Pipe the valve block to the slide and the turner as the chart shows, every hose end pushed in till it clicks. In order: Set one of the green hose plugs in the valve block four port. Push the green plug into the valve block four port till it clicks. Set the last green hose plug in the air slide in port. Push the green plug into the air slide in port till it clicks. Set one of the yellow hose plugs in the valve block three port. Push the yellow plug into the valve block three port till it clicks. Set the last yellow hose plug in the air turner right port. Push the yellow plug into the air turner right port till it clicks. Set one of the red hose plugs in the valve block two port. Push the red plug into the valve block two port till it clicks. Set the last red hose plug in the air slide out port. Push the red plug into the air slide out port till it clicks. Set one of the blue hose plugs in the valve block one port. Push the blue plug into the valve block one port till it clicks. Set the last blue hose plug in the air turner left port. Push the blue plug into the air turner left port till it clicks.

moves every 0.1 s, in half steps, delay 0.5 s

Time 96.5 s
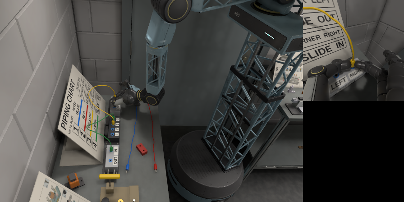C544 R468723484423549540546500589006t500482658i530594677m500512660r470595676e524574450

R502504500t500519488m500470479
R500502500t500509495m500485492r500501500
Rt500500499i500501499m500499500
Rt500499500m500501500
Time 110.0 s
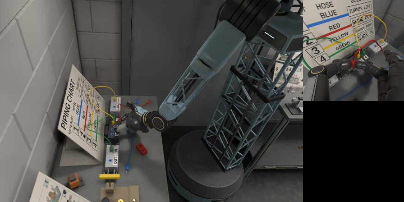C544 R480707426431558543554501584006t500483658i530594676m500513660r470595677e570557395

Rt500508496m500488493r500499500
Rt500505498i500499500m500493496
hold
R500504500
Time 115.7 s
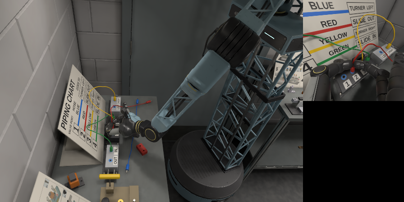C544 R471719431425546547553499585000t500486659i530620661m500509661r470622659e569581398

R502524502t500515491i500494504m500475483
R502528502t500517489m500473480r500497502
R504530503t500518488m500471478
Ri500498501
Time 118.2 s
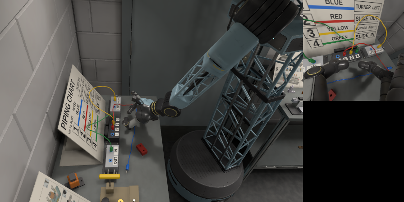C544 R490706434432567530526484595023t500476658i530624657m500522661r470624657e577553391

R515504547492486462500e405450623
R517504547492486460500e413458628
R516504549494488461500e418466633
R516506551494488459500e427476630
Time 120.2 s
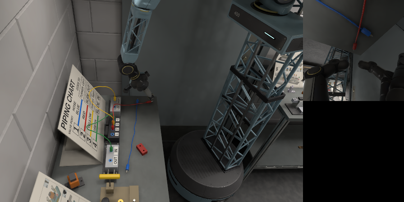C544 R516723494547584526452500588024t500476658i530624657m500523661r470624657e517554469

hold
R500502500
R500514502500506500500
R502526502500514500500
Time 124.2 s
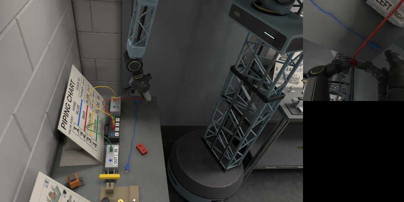C544 R510713472524597511449502586007t500483657i530596676m500513660r470599675e521536466

R479488414487508541500
R479488416489512541500
R479490418490516539500
R480492420492518539500
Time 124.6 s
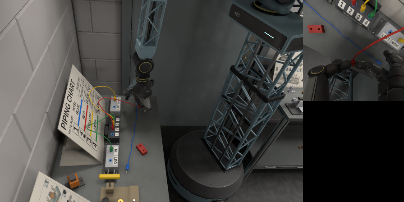C544 R504709452498600500445499584007t500483657i530595676m500513660r470595676e525527459

R480492424492524537500e572528382
R480492426494528536500e582536378
R479494428495530534500e588542382
R480496432497532532500e593546389
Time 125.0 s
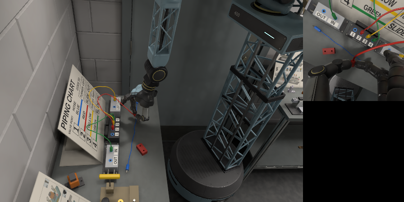C544 R499706433471595493452492587006t500483658i530594676m500513661r470594676e532525444

R480496436497534530500e598548396
R482496438496534528500e596554406
R483496441496534524500e588554421
R483498443497534522500e557548450
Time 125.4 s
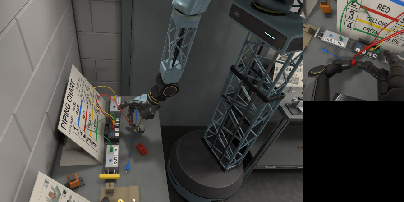C544 R494704417447585495470487595006t500483658i530594676m500513661r470594676e545530422

R481500442495536521500e513544484
R479502442495538521500t500509495i500499501m500485491r500499501e490550498
R473504439495540519500t500507496m500488493
R471510439495542519500t500506496m500490494
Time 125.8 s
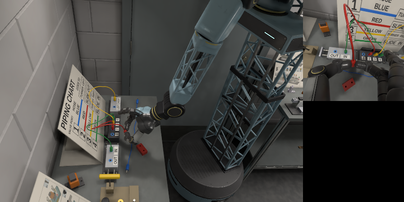C544 R490703404432573506495487599006t500483658i530594676m500513661r470594676e563539402

R467524454495538519500t500505497m500492495
R461540478494534515500m500491495
R464542496494520509500i500501499r500501499
R472532508t500506496m500489494
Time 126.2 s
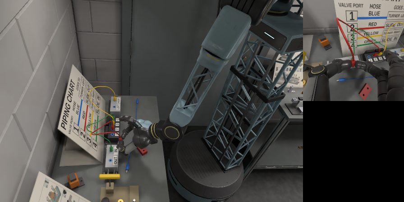C544 R486702393426563523523492597006t500483658i530594676m500513661r470594676e568547397

R487518508m500490494
R496506501500498502500t500505497m500492495
hold
hold
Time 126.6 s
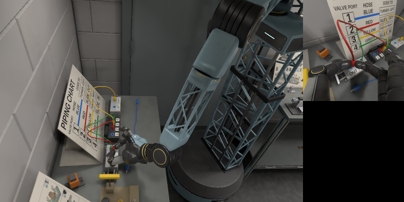C544 R478708385428556541549499587006t500483658i530594677m500513661r470593677e566565398

R500522500498500498500
R500544502499500496500
R498546502m500491495
R498532500
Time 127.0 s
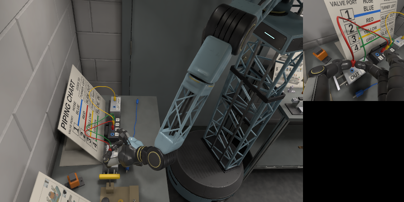C544 R476711386428555541550500587007t500483658i530594676m500513660r470594676e564572400

R500522500
R502518502
R498514500
R500512500
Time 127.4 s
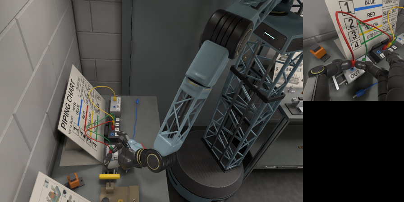C544 R476717386429557541550499587007t500483658i530595676m500513660r470594676e563576401

R500512502
R500510502
Rt500506497m500490495
Rt500507496m500488494
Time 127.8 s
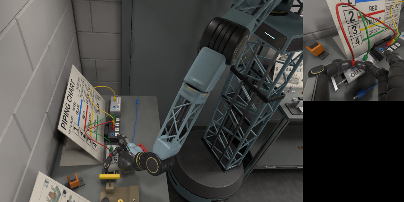C544 R476721386429557541550500587007t500483658i530595676m500513660r470594676e563582402

Rt500508496m500487493
Rt500509495m500485492
R500504500t500512493i500501500m500481488r500502500
R502510500t500518488i500502499m500472480r500503499
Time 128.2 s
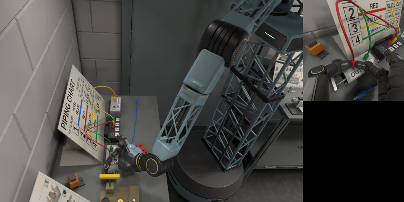C544 R476723386429557541550500587007t500483658i530595676m500513660r470594676e563584402

R502514500t500520487i500501500m500470478r500501500
R502516500m500469477r500499500
R502514500t500521486i500499501
R502510502m500468477
R502506502t500516490i500499500m500475484
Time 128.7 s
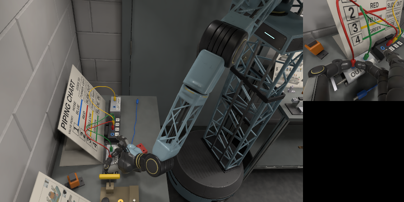C544 R476723386429557541550500587006t500483658i530595676m500513660r470595676e563585402

Rt500506497i500500499m500491495
Rt500499500i500501499m500499500
Rm500501500
Rt500498500i500501500
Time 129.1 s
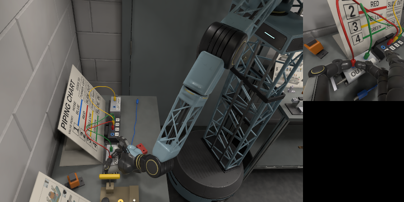C544 R476725386429557541550500587006t500484658i530596676m500513660r470595676e563587402

Rm500502500
Rt500496500m500504500
Rt500495500m500505500
hold
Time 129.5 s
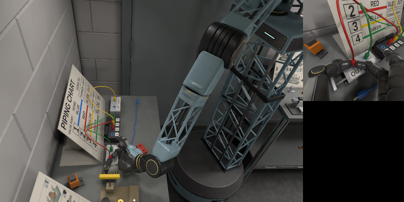C544 R476725386429557541550500587006t500483658i530595676m500513660r470595676e563586402

Rt500498500i500508496r500509496
R498496500t500501500i500518490r500516491
R496486501i500520488r500517490
R493476503i500517488r500516489
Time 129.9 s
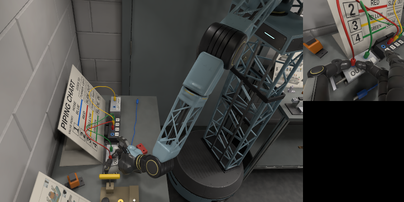C544 R476725386429557541550500587010t500481658i530596676m500515660r470595676e563587402

R493470505i500512490r500513491e501468492
R495472505i500508493r500510493e501468494
R498484502i500506496r500507494
Rr500504497
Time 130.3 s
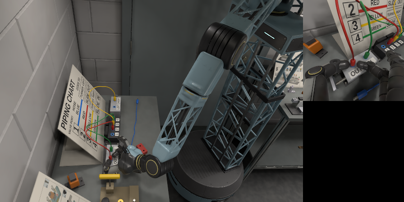C544 R476725386429557541550500587018t500478658i530603672m500519660r470603673e563586403

R500500500
Rt500502500m500498500
Rt500505500m500495500
Rm500495500
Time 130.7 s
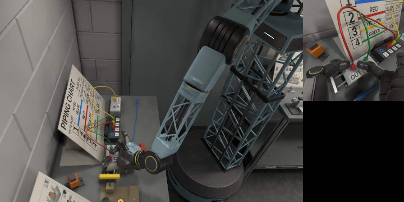C544 R475720387429557541550500587017t500479658i530621659m500519660r470621660e563581401

Rt500504500m500495500
Rt500504500m500494500
Rt500504500m500495500
Rt500504500m500494500
